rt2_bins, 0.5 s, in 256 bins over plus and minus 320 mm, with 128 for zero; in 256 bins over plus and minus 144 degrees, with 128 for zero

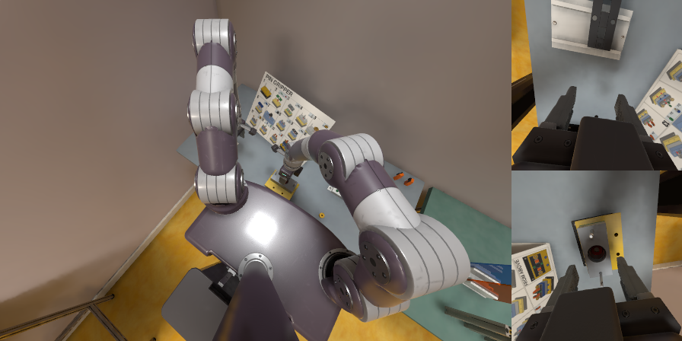R 308 90 153, 0 0 -100, -100 1 0, 65. L 325 380 148, 1 1 -100, 100 -1 1, 65. Base. Camera -11 36 915, 31 22 -92, 57 -82 0

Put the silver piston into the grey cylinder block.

0 127 127 128 128 128 128 79 127 127 129 128 128 128 78 117 118 128
